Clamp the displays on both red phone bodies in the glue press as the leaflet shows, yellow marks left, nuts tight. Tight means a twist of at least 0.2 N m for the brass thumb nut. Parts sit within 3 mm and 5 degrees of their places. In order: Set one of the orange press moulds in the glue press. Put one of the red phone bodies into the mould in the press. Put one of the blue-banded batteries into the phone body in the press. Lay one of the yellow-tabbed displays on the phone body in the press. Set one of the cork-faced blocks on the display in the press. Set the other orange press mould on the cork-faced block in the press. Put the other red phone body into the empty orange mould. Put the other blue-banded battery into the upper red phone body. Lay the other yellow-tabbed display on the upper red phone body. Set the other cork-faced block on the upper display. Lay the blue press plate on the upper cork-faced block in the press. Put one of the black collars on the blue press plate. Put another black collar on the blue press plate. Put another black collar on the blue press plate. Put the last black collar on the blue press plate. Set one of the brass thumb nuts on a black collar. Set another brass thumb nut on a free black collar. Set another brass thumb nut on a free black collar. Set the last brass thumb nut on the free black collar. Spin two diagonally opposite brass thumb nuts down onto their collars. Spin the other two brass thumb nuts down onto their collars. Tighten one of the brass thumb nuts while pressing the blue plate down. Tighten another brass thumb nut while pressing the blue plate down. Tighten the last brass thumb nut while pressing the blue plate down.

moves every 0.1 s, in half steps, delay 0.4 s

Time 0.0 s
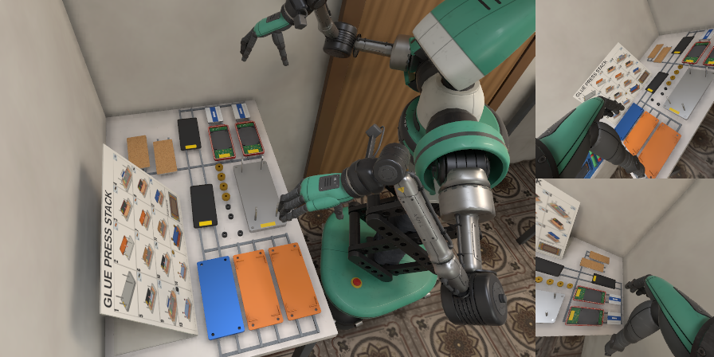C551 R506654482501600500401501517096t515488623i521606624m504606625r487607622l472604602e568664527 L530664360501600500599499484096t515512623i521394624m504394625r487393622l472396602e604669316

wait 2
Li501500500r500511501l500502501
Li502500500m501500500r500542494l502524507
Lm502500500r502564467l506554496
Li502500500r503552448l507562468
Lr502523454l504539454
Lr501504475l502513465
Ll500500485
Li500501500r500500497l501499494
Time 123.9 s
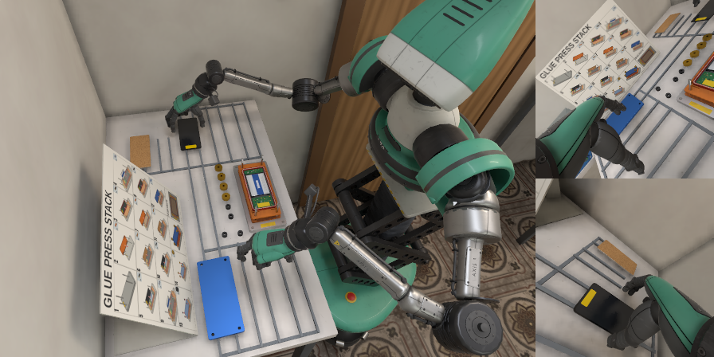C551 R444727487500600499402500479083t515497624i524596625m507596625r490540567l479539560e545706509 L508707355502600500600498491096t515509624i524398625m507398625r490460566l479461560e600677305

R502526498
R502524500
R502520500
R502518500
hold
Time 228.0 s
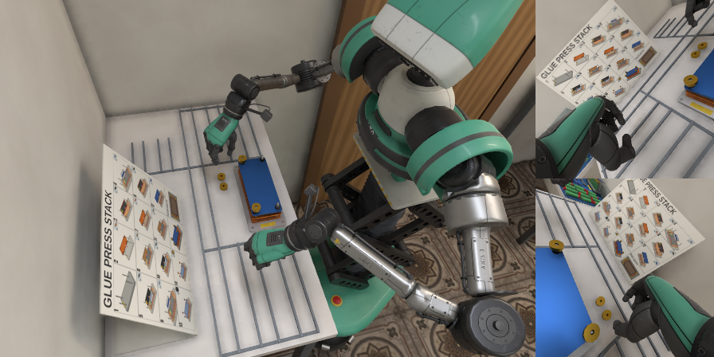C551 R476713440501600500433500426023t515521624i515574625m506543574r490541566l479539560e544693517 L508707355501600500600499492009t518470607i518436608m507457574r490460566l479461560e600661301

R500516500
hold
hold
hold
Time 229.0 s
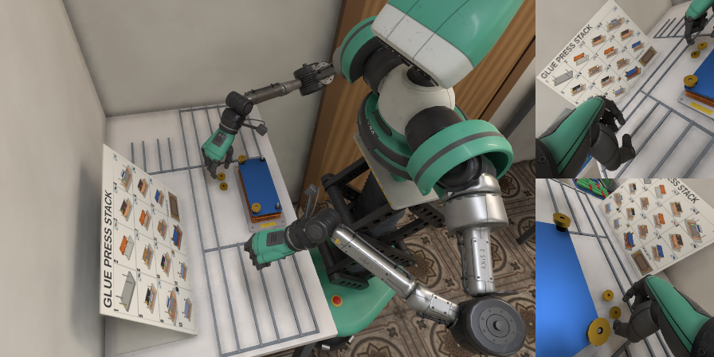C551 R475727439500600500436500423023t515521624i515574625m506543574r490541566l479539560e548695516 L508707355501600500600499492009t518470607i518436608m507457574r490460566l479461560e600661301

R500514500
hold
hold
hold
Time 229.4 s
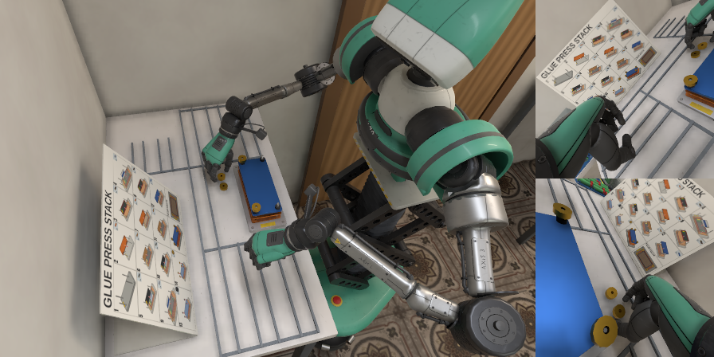C551 R475732439501600500436500423023t515521624i515574625m506543574r490541566l479539560e549696516 L508707355501600500600499492009t518470607i518436608m507457574r490460566l479461560e600661301

Rt500505500i500495500
Rt500511500i500489500
Rt500503500i500497500l500500499
Rt501507498i501492498m500500498r500500498l500500498
Rt501513497i502487497m500500497r500500497l501500497
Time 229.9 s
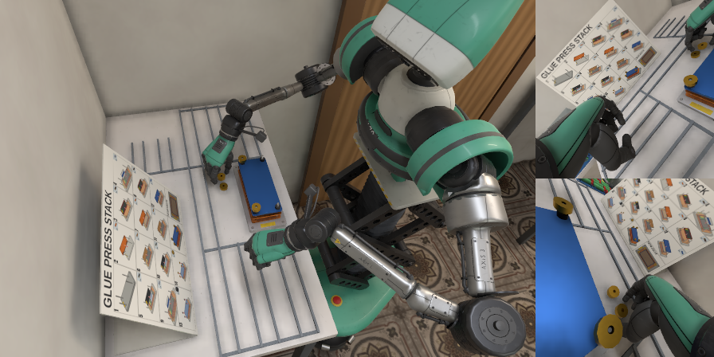C551 R475734439500600500436500423023t515521624i515574625m506543574r490541566l479539560e549697516 L508707355501600500600499492009t518470607i518436608m507457574r490460566l479461560e600661301

Rt502515496i502485496m500500497
Rt501513497i501488497m500500497r500500497l501501497
Rm500500497r500500497
Rm500500497l500500498
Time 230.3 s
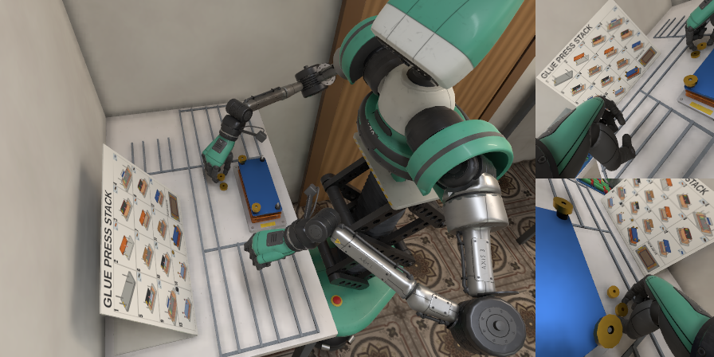C551 R475734439500600500436500423013t515527624i515567625m506543574r490541566l479539559e549697516 L508707355501600500600499492009t518470607i518436608m507457574r490460566l479461560e600661301

Rm500500497r500500497l500500498
Rm500500497l500500498
hold
Rm500500497r500501498l500501498
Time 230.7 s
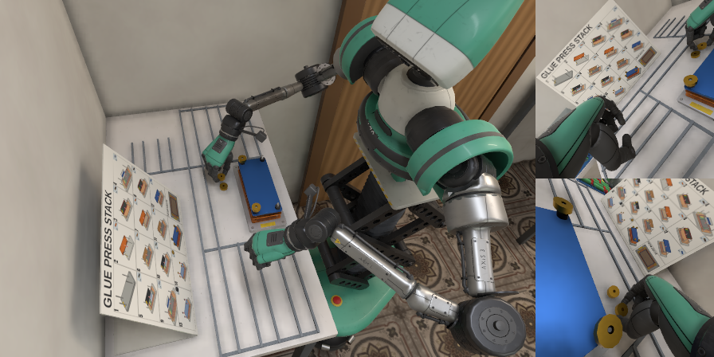C551 R475734439500600500436500423009t515530624i515564625m506544570r490540562l479540556e549697516 L508707355501600500600499492009t518470607i518436608m507457574r490460566l479461560e600661301

R502490500
R502472500
R500444500m500501498r499501498l500501499
R500416500
R510408492
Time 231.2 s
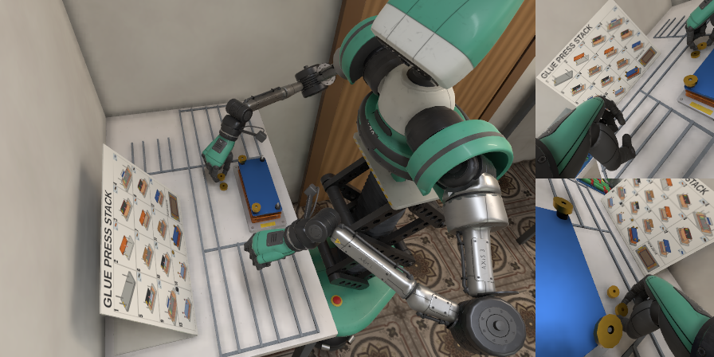C551 R475734439500600500436500423009t515530624i515564625m506544566r491540559l479540553e549697516 L508707355501600500600499492009t518470607i518436608m507457574r490460566l479461560e600661301

R527416475
R549440457
R571470441
R583490431
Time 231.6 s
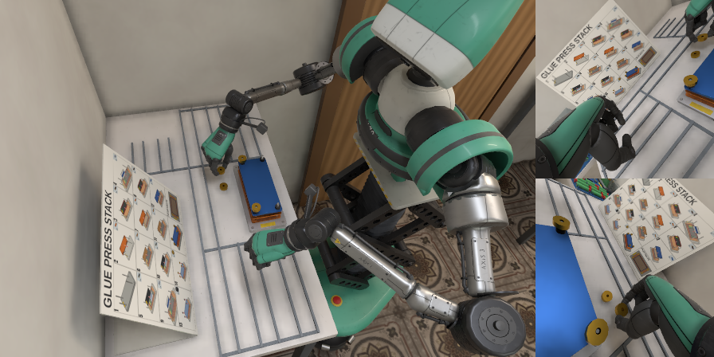C551 R475723439500600500436500423010t515530624i515564625m506544563r490542556l478542551e546694517 L508707355501600500600499492009t518470607i518436608m507457574r490460566l479461560e600661301

R585496429
R583498429
R584498427
R581498428
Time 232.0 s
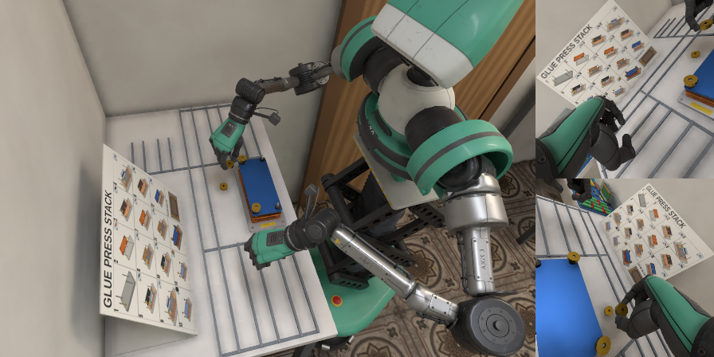C551 R482710433500600500436500423010t515530624i515564625m506545563r490542556l478542551e543694514 L508707355501600500600499492009t518470607i518436608m507457574r490460566l479461560e600661301

R579496432
R566500444
R547506460
R527508479
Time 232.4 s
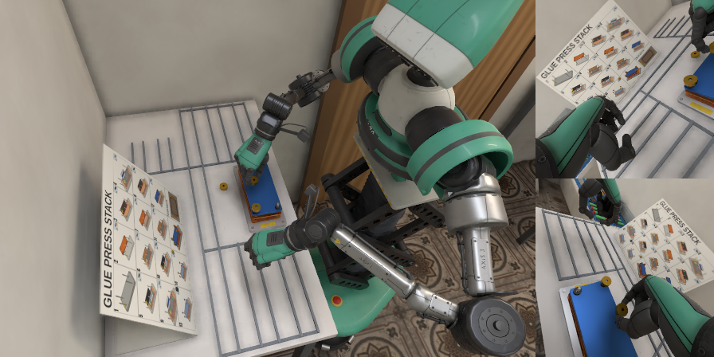C551 R502710415500600500436500423010t515530624i515564625m506545563r490542556l478542551e544699505 L508707355501600500600499492009t518470607i518436608m507457574r490460566l479461560e600661301

R510506492498498500500
hold
R500500502
hold
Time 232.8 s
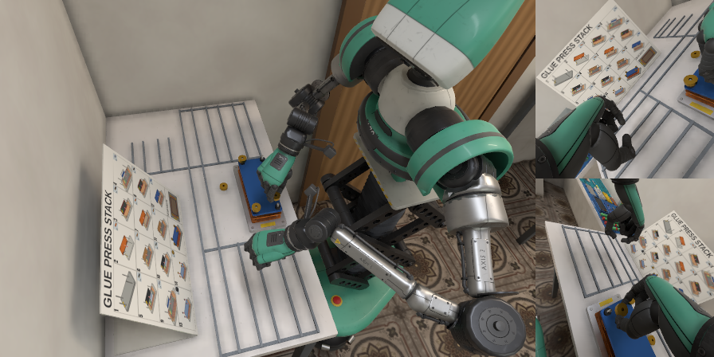C551 R516710403500600500436500423010t515530624i515564625m506545563r490542556l478542551e544703495 L508707355501600500600499492009t518470607i518436608m507457574r490460566l479461560e600661301

R500500500
R500506502
R500508502
R500510502
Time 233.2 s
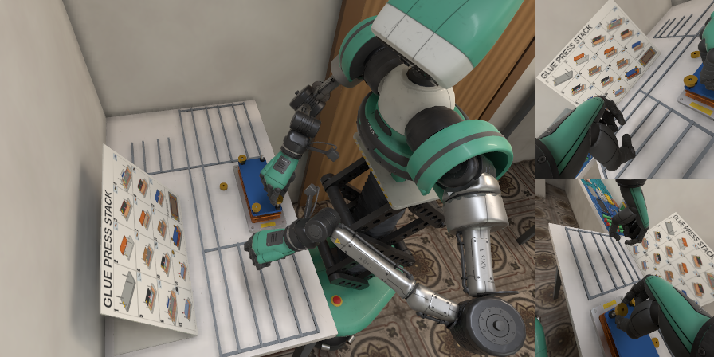C551 R517711402500600499437500422010t515530624i515564625m506545563r490542556l478542551e545704495 L508707355501600500600499492009t518470607i518436608m507457574r490460566l479461560e600661301

R500510500
R502510500
R502508500
R500508500
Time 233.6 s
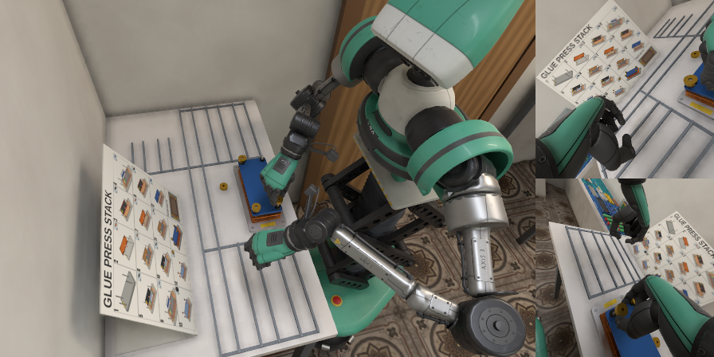C551 R517712403500600500437500422010t515530624i515564625m506545563r490542556l478542551e546704495 L508707355501600500600499492009t518470607i518436608m507457574r490460566l479461560e600661301

R500510500
R500510500
R500510502
R500508502
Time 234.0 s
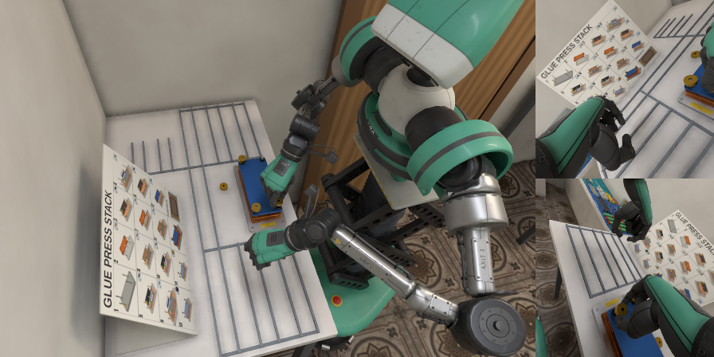C551 R518714403500600499437500422010t515530624i515564625m506545563r490542556l478542551e547704496 L508707355501600500600499492009t518470607i518436608m507457574r490460566l479461560e600661301

R500506500r500501500
hold
R500498500
hold
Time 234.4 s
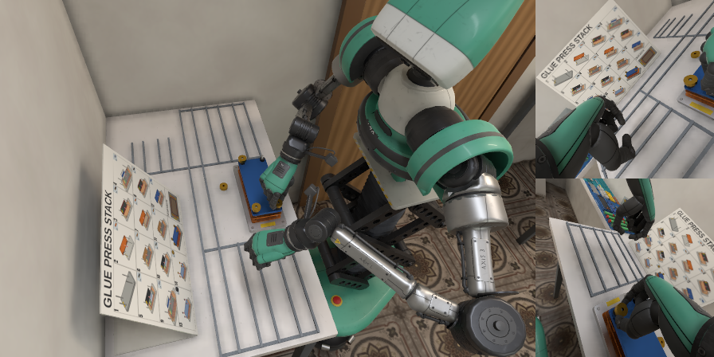C551 R518717403500600499437500422010t515530624i515564625m506545563r490542556l478542551e547704497 L508707355501600500600499492009t518470607i518436608m507457574r490460566l479461560e600661301

R500500500
hold
hold
hold
Rt501508498i501493498
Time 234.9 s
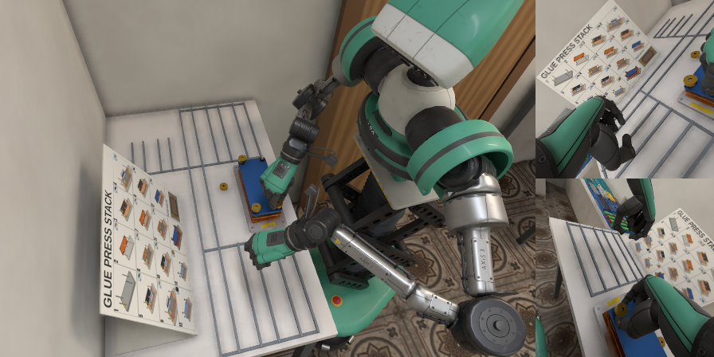C551 R518716403500600500437500422010t515530624i515564625m506545563r490543556l478542551e548704497 L508707355501600500600499492009t518470607i518436608m507457574r490460566l479461560e600661301

Rt500501500i500499500
Rt500499500i500501500
Rt500498500i500501500
Rt500498500i500502500
Rt500498500i500502500
Rt500494500i500506500m500499503r500499502l500499502
Rm500499507r500497503l501498503
Rt501495500m500499509r500498506l500499503
Ri500502500r500499504l501499505
Rm500500505r500500503
Rm500500502r500500502l501499504
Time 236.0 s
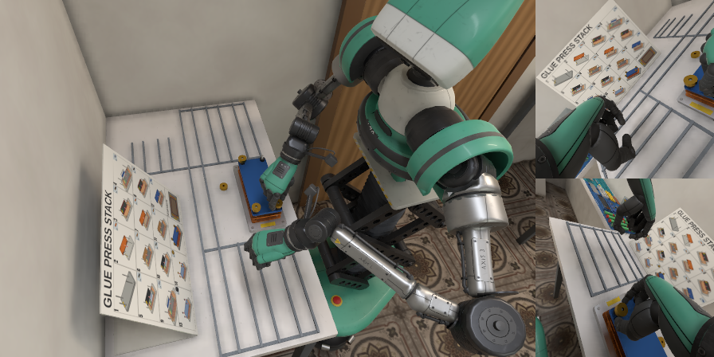C551 R518717403500600500437500422016t514526624i515568625m506544563r490542557l478542552e548704497 L508707355501600500600499492009t518470607i518436608m507457574r490460566l479461560e600661301

Rm500500502r500500502
Rr500500502
Rr500500502l500500501
R498494502r500500502
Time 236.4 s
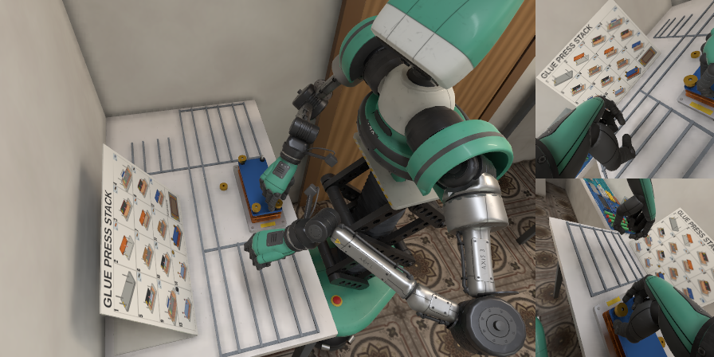C551 R518717403500600499437500422022t515521624i515573625m506543573r490540562l479540557e548704497 L508707355501600500600499492009t518470607i518436608m507457574r490460566l479461560e600661301

R495478503
R484468511502498500500
R455472530502492500500
R428482547500486498500
R413492556500484498500
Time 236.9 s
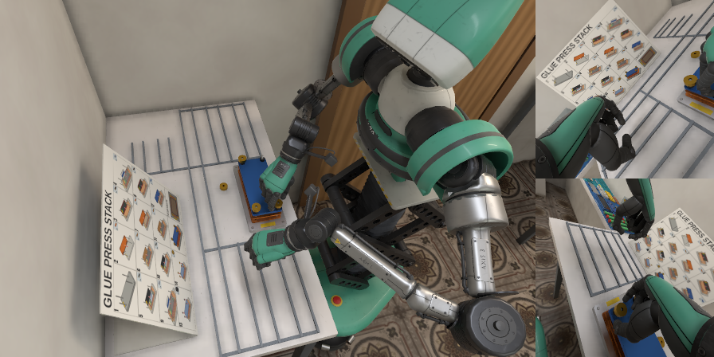C551 R517716403500600499437500422022t515521624i515573625m506543574r490540565l479539559e547704497 L508707355501600500600499492009t518470607i518436608m507457574r490460566l479461560e600661301

R411498558500484500500
R411498558500484500500
R413500558500484500500
R413500558500484500500
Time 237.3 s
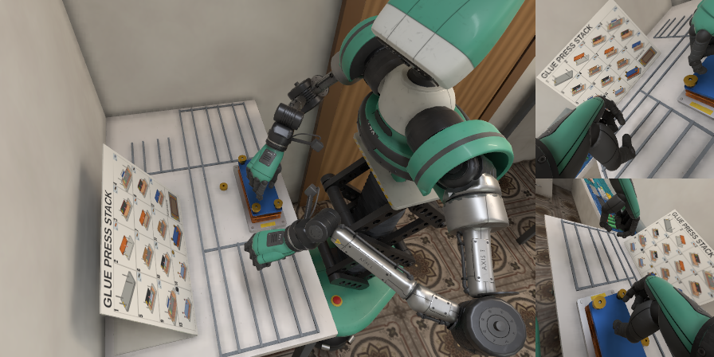C551 R506711410501600500443501418022t515521624i515573625m506543574r490540566l479539559e543701501 L508707355501600500600499492009t518470607i518436608m507457574r490460566l479461560e600661301

R422508552500486500500
R444528536500490500500
R469548520500494500500
R488558508
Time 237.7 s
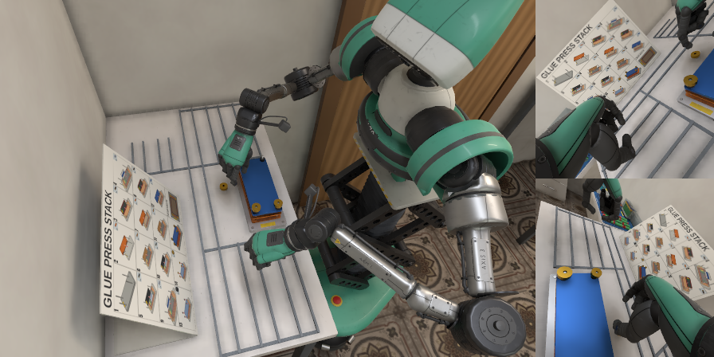C551 R488710422501600500453501412022t515521624i515573625m506543574r490540566l479539559e539694509 L508707355501600500600499492009t518470607i518436608m507457574r490460566l479461560e600661301

R500558502
R502550500
R502536500
R500518500
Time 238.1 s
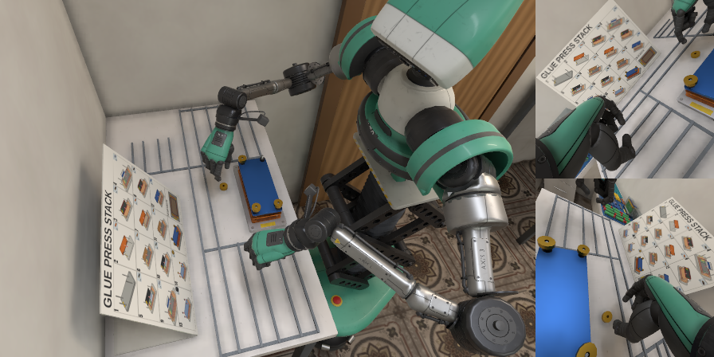C551 R477716429502600500459501409022t515521624i515573625m506543574r490540566l479539559e538692511 L508707355501600500600499492009t518470607i518436608m507457574r490460566l479461560e600661301

hold
hold
hold
hold
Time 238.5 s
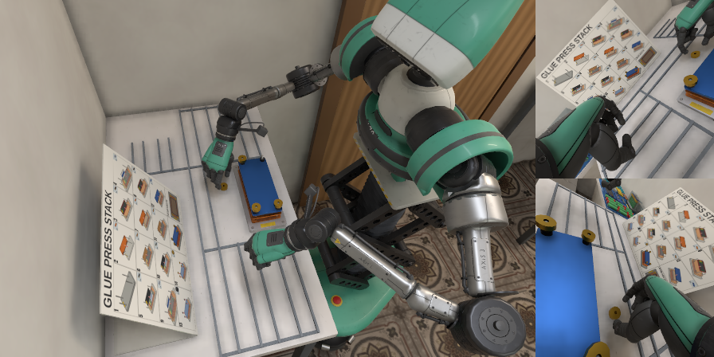C551 R477726430502600500459501409022t515521624i515573625m506543574r490540566l479539559e541694511 L508707355501600500600499492009t518470607i518436608m507457574r490460566l479461560e600661301

R500510500
R500522500
R500526500
R500522500
R500518500
R502514500
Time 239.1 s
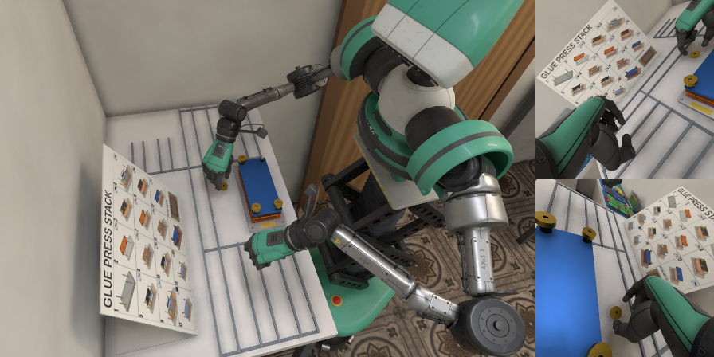C551 R477729429501600500459501409022t515521624i515573625m506543574r490540566l479539559e541694511 L508707355501600500600499492009t518470607i518436608m507457574r490460566l479461560e600661301

hold
R500502500
hold
hold
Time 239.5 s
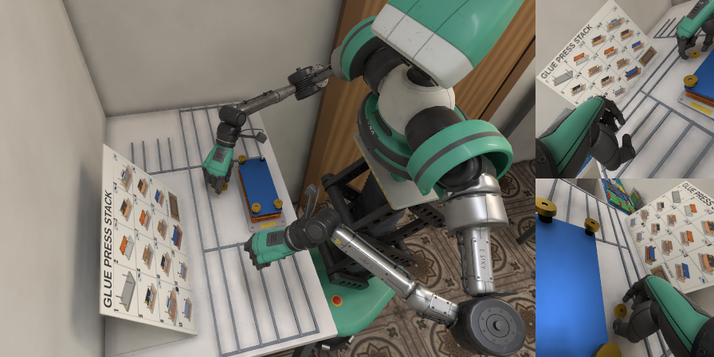C551 R477733429501600500459501409022t515521624i515573625m506543574r490540566l479539559e543696511 L508707355501600500600499492009t518470607i518436608m507457574r490460566l479461560e600661301

Rt500502500i500499500
Rt500507500i500493500
Rt500505501i500494501
Rt500504500i500496500r500500499l500500499
Rt500509498i501490498m500500497r500500497l500500497
Rt501515496i502484496l501500497
Rm500500497r500500497
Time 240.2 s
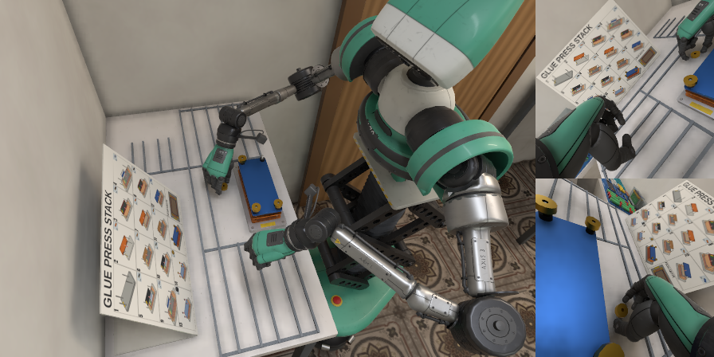C551 R477734429501600500459500409017t515525624i515570625m506543574r490540566l479539559e543696511 L508707355501600500600499492009t518470607i518436608m507457574r490460566l479461560e600661301

Rm500500497r500500497l501501498
Rt501512497m500500497l501501498
Ri502488496m500500497r500500497l500500498
Rt501513497m500500497r500500497l500500498
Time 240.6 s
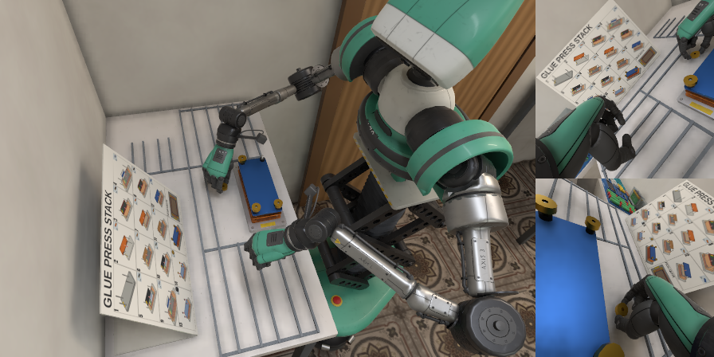C551 R477734429501600500459501409009t516530623i515565625m506543571r490540563l479539557e543696511 L508707355501600500600499492009t518470607i518436608m507457574r490460566l479461560e600661301

hold
Rm500500497r500501498l500501498
Re505506495
Re516522479
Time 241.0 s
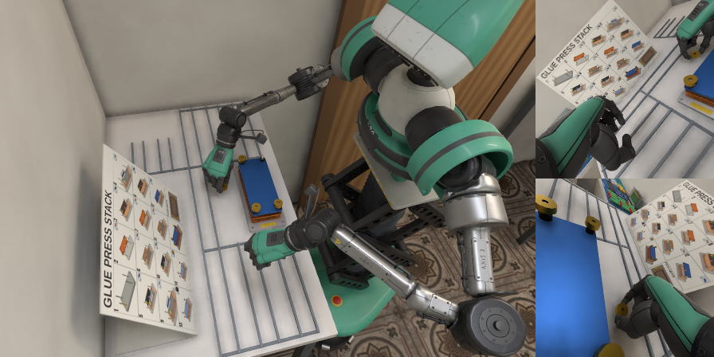C551 R477734430501600500459501409009t516530624i516564625m507543568r490540560l479540554e543696511 L508707355501600500600499492009t518470607i518436608m507457574r490460566l479461560e600661301

R500498500500500502500m500501498r499501499l500501499e529538459
Re533544447
Re534540440
Rm500501499r500501499e531536435
Re530530431
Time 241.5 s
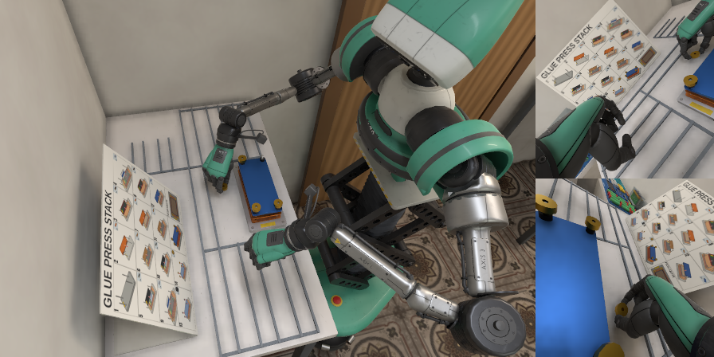C551 R477734430501600500459500409009t516530624i516565625m507543564r490541558l479541552e544698509 L508707355501600500600499492009t518470607i518436608m507457574r490460566l479461560e600661301

R500500500e528526428
Re521516443
R500500500
hold
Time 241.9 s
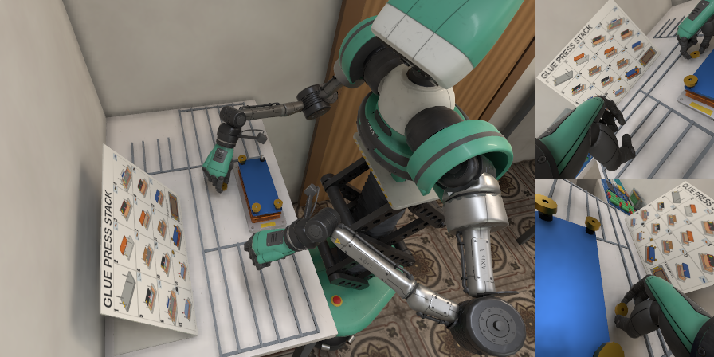C551 R477734429501600500459500409009t516530624i516565625m507544563r490541557l478542552e552706497 L508707355501600500600499492009t518470607i518436608m507457574r490460566l479461560e600661301

hold
R500480500e487494512
R502458500500500498500e475488522
R504432501e470486517
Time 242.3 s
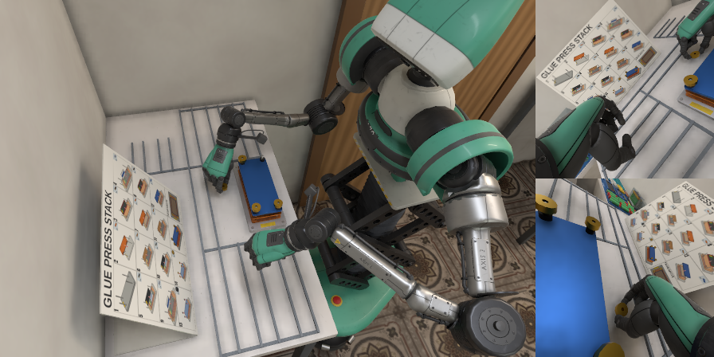C551 R477734429501600499459500409010t516530624i516565625m507545562r490542556l478542551e556710486 L508707355501600500600499492009t518470607i518436608m507457574r490460566l479461560e600661301

R509418504
R526412515
R548422528
R571450543
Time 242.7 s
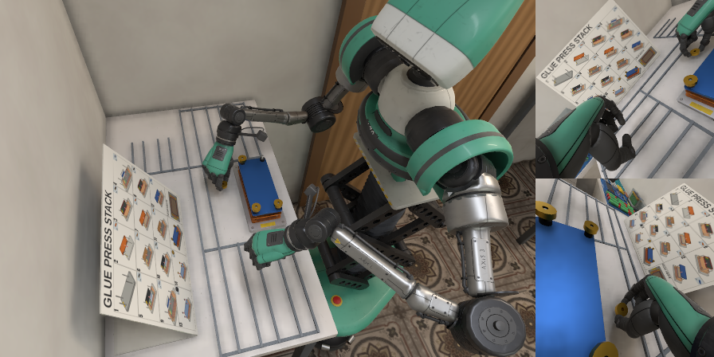C551 R477730430501600500459500409010t516530624i516565625m507545562r490542556l478542551e554709488 L508707355501600500600499492009t518470607i518436608m507457574r490460566l479461560e600661301

R587478554
R595492557e580516540
R589498554e583512535
R568506540e570504528
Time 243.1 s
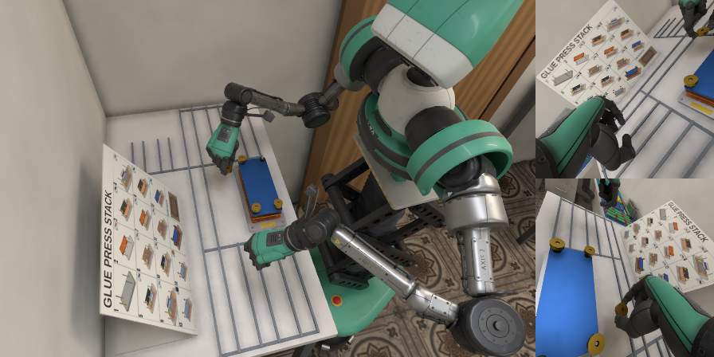C551 R483713432501600500459500409010t516530624i516565625m507545562r490542556l478542551e551707491 L508707355501600500600499492009t518470607i518436608m507457574r490460566l479461560e600661301

R544510525e549500520
R520508512
R505504505
hold
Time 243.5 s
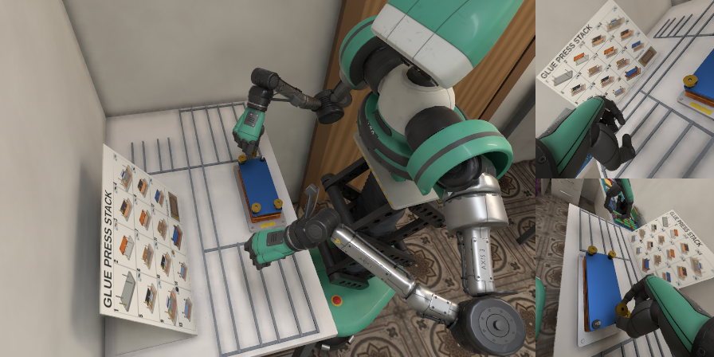C551 R501709444501600500459500409010t516530624i516565625m507545562r490542556l478542551e566710499 L508707355501600500600499492009t518470607i518436608m507457574r490460566l479461560e600661301

hold
R502500500
R502504500
R500508500
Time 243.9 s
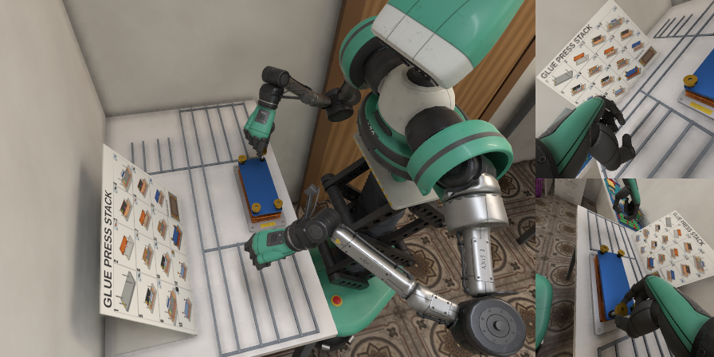C551 R507711447501600500459500409010t516530624i516565625m507545562r490542556l478542551e573710502 L508707355501600500600499492009t518470607i518436608m507457574r490460566l479461560e600661301

R500510502
R500510502
R500508500
R500508500
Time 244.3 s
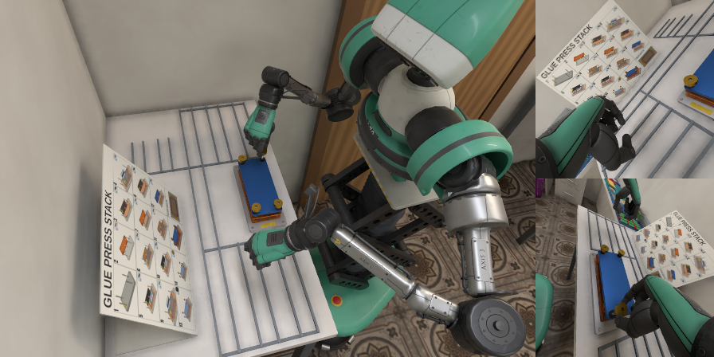C551 R507711447501600500459501409010t516530624i516565625m507545562r490542556l478542551e573710502 L508707355501600500600499492009t518470607i518436608m507457574r490460566l479461560e600661301

R500510500
R500510500
R502510500
R500508500
